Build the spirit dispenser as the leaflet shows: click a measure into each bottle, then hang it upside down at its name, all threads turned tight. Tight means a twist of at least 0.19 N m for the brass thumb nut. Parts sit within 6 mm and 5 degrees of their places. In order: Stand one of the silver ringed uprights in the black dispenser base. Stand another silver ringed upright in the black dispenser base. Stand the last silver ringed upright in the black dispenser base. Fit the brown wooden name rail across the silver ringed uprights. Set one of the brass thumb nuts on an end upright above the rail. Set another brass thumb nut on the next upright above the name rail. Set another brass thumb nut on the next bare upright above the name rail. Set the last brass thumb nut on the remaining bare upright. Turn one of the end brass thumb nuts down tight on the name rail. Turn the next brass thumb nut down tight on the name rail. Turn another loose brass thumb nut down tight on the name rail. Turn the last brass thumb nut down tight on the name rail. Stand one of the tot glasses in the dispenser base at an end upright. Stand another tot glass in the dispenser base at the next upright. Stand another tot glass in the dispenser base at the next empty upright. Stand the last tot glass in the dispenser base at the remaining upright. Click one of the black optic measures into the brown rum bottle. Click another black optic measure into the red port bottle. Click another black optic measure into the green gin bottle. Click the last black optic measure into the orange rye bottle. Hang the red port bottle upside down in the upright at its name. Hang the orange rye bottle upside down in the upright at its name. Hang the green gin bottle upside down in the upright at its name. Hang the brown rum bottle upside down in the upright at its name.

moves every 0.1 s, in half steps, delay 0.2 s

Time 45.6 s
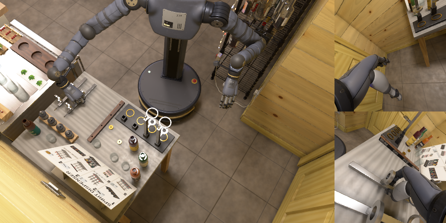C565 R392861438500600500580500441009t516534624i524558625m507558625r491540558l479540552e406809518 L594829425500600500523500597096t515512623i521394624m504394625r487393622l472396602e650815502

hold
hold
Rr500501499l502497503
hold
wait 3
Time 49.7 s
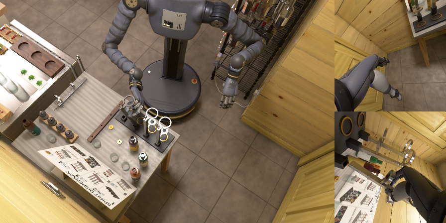C565 R468816394440516422577484438009t516534624i524558625m507558625r490542556l480538554e435833510 L594829425500600500523500597096t515512623i521394624m504394625r487393622l472396602e650815502

R497504502499494503500
R498510501
R500512500
R502508499
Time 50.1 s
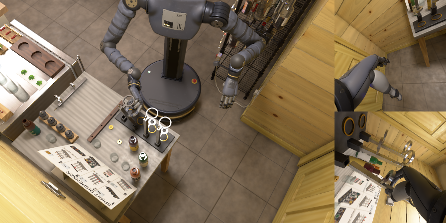C565 R467817394443516419579485441009t516534624i524558625m507558625r490542556l480538554e432832510 L594829425500600500523500597096t515512623i521394624m504394625r487393622l472396602e650815502

R500506500
R498504501
R497502502
R494500502
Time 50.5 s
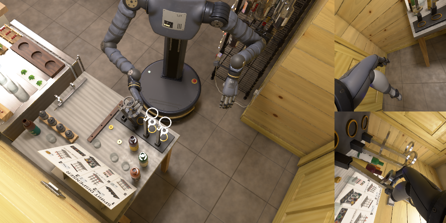C565 R467819394443516419579485441009t516534624i524558625m507558625r490542556l480538554e433832511 L594829425500600500523500597096t515512623i521394624m504394625r487393622l472396602e650815502

R493500500
R490500499
R490500499
R491500501
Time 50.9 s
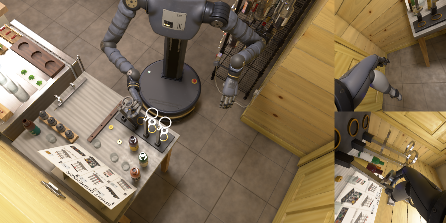C565 R466820394443516419579484441009t516534624i524558625m507558625r490542556l480538554e432832512 L594829425500600500523500597096t515512623i521394624m504394625r487393622l472396602e650815502

R491500501
R491500501
R497502499500500504500
R507506500499500510500
